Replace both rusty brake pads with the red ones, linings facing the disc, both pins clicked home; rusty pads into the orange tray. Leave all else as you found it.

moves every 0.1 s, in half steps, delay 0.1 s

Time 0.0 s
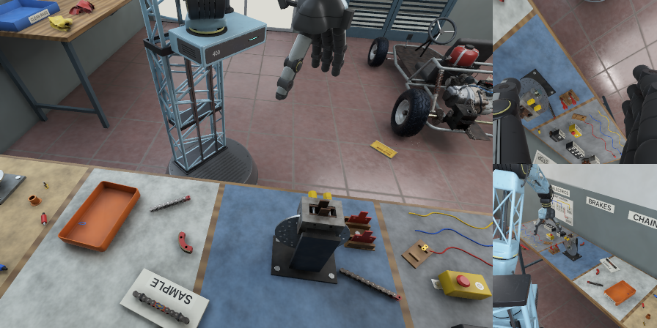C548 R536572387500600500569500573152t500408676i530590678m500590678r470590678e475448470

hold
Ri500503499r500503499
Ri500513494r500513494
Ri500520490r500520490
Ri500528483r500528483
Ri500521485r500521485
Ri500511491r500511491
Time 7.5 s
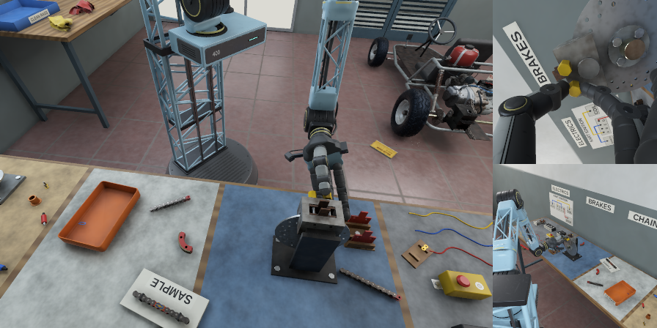C548 R549617337488500401542591495011t500481675i530607670m500516677r470607670e549507443

R506500539i500492504r500492504
R508500538i500493503r500493503
R506500534
R502500520t500531484i500496502m500453470r500496502
R499500507t500526487i500495502m500459476r500495502
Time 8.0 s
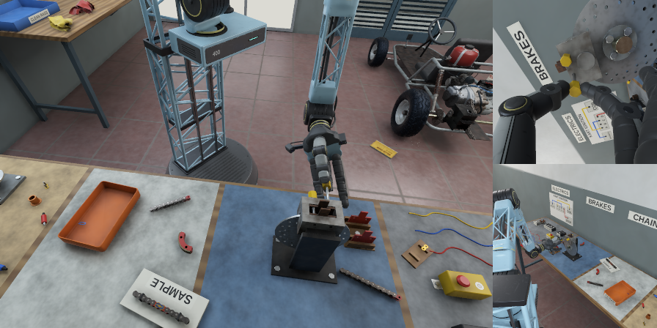C548 R550617346488500401542591495011t500482675i530596675m500516677r470596675e550506447

Rt500521491i500492504m500466482r500492504
Rt500516494i500493503m500474488r500493503
Rt500515495i500498501m500476489r500498501
Rt500513495i500502499m500479491r500502499
Rt500506498i500502499m500491497r500502499
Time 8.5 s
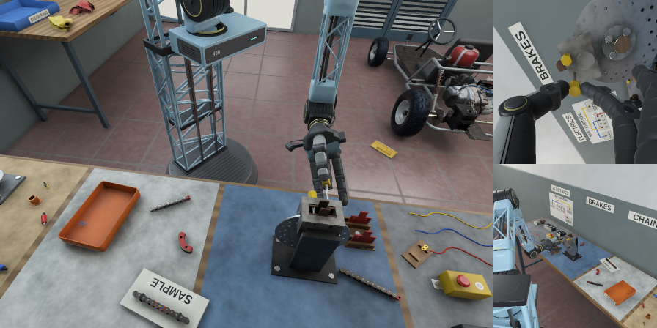C548 R550617346488500401542591495013t500480676i530589679m500516678r470589679e550506447

Rt500500499i500501500m500500501r500501500
R500500500m500500499
Rt500500499i500499500m500500499r500499500
Rt500500499i500499500m500500499r500499500
Rt500498500m500501500
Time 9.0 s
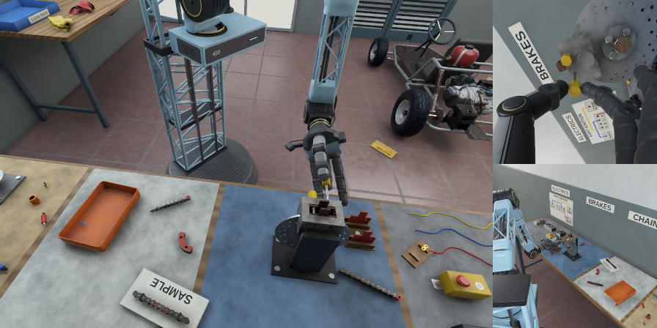C548 R550617346488500401542591495017t500479675i530590678m500519678r470590678e550506447

Rt500493500i500508497m500506500r500508497
Rt500489501i500517492m500511500r500517492
Rt500492501i500517491m500509500r500517491
Ri500517490m500505500r500517490
R499500502501500506500i500516489r500516489
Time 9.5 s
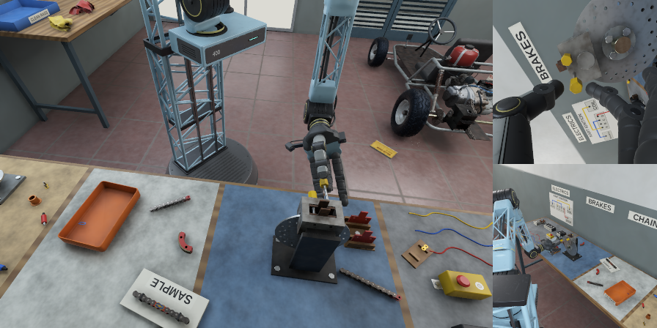C548 R550617346488500401542591495035t500470676i530606671m500529678r470606671e550506447

R497500500501500511500i500514490r500514490
R493500502502500520500i500511491r500511491
R490502502504500529500
R487502503505500535500
R486500501505500538500
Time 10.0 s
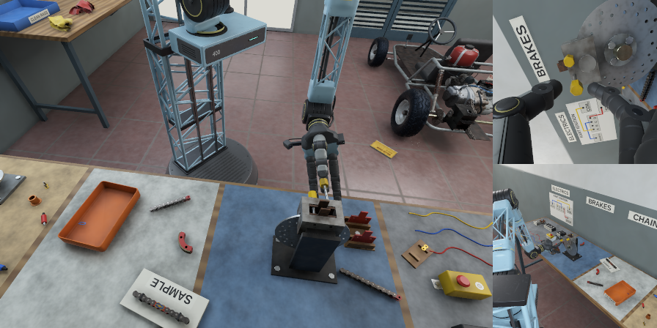C548 R549617347488500401525597497036t500469676i530623658m500529678r470623658e553507449

R486500498505500538500e505502507
R487500497505502538500
R485500490506502536500
R484500484506500536500
R483498480505500538500
